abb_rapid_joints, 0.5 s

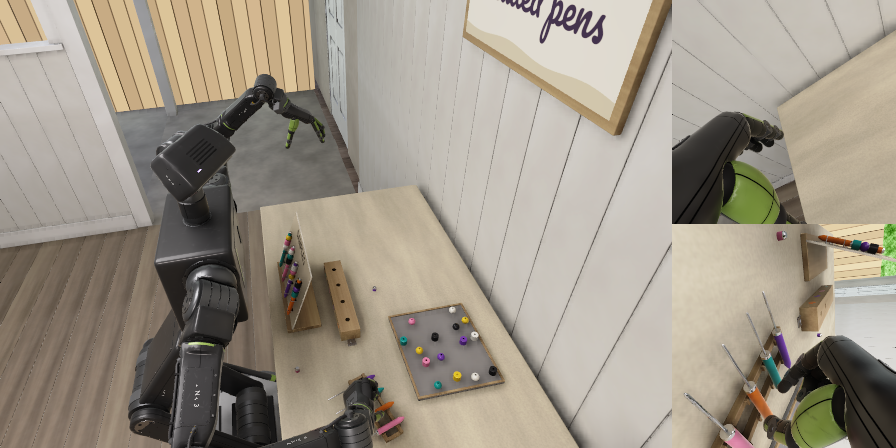R joints -36 69 25 109 -60 60 53, 363 -356 45, 62 18 -76, -28 96 0, 14, tips 15 26 124, 15 67 125, 6 44 74, -10 40 66, -22 39 60. L joints 90 93 -44 116 -88 98 -151, 337 431 349, 0 0 -100, -99 -10 0, 96, tips 15 12 123, 21 -106 124, 4 -106 125, -13 -107 122, -28 -104 102. Torso joints 417. Base. Camera 205 -893 1035, 13 78 -62, 98 -20 -5
T_ROB_R: MoveAbsJ [-35.8,69.1,25.2,109.3,-60.5,60.1,52.8], vmax, fine, tool0;
T_ROB_R: g_MoveTo 14.0;
T_ROB_R: Set_thumb [14.9,26.3,124.4];
T_ROB_R: Set_index [15.4,67.2,125.4];
T_ROB_R: Set_middle [6.0,43.5,74.2];
T_ROB_R: Set_ring [-9.8,40.2,66.0];
T_ROB_R: Set_little [-21.5,39.2,59.5];
T_ROB_L: MoveAbsJ [89.6,93.3,-43.9,116.5,-87.5,98.4,-151.5], vmax, fine, tool0;
T_ROB_L: g_MoveTo 96.0;
T_ROB_L: Set_thumb [15.0,12.0,123.1];
T_ROB_L: Set_index [21.1,-105.7,124.2];
T_ROB_L: Set_middle [4.0,-106.2,125.3];
T_ROB_L: Set_ring [-12.5,-106.9,121.5];
T_ROB_L: Set_little [-28.1,-104.4,102.2];
Set_torso [417.0];
Set_base [0.0,0.0,0.0];

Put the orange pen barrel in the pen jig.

T_ROB_R: MoveAbsJ [-33.0,69.0,19.0,107.0,-60.3,57.9,49.2], vmax, fine, tool0;
T_ROB_R: Set_thumb [14.8,26.4,124.4];
T_ROB_R: Set_index [15.2,67.6,125.5];
T_ROB_R: Set_middle [5.9,43.5,73.9];
T_ROB_R: Set_ring [-9.8,40.2,66.1];
T_ROB_R: Set_little [-21.4,39.2,59.6];
T_ROB_L: MoveAbsJ [89.6,93.3,-44.0,116.5,-87.6,98.2,-151.4], vmax, fine, tool0;
T_ROB_L: Set_thumb [15.0,11.9,123.1];
